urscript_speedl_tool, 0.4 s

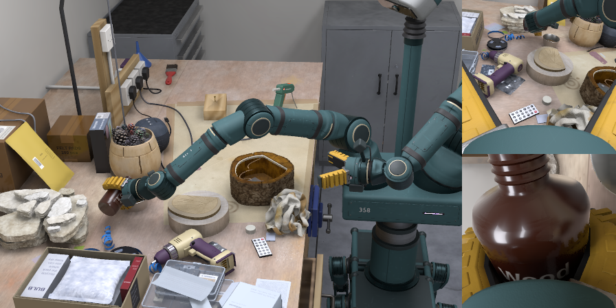R -413 1127 1747, -83 38 41, 43 90 3, 58. L 204 918 1509, -94 9 33, 33 0 94, 87. Camera 2120, -2 50 87, 100 4 0

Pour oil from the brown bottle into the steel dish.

speedl(in_tool([-0.003, 0.001, 0.002, 0.05, -0.25, 0.62]), a=5) # right
rq_move(114) # right
speedl(in_tool([0.000, 0.000, 0.000, 0.00, 0.00, 0.00]), a=5) # left
rq_move(1) # left
